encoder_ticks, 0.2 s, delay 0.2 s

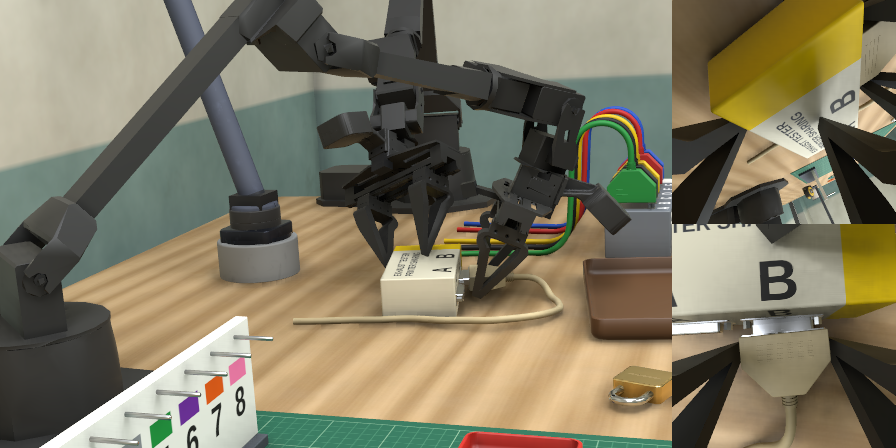R joints 54 49 56 14 94 37, 304 -45 867, -39 -12 -91, -27 96 -1, 62. L joints 74 24 99 -8 20 -30, 218 -57 898, 21 -56 -80, 89 -23 39, 53. Camera 642 -1091 1160, -43 88 -20, 90 42 -7
2665,2602,2691,2210,3123,2470,62,2893,2325,3176,1958,2277,1709,53

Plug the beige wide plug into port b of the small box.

2663,2609,2681,2207,3128,2467,63,2893,2325,3176,1958,2277,1709,51
